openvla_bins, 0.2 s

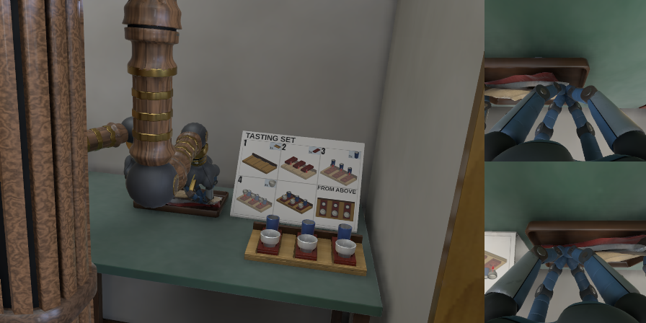R -136 121 1565, 2 70 72, -58 -57 58, 8, tips 0 -13 180, 8 -2 180, 0 14 179, -9 1 178. L -322 100 1590, 3 69 72, -81 44 -39, 2, tips 0 10 180, 11 2 180, -1 -11 180, -11 -1 181. Base. Camera 617, 6 -96 -28

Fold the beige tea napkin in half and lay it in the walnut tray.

127 129 128 128 128 128 0 128 128 128 128 128 128 128 128 128 128 128 128 128 129 128 128 128 128 0 128 128 128 128 128 128 128 128 128 128 128 128 128 128 128
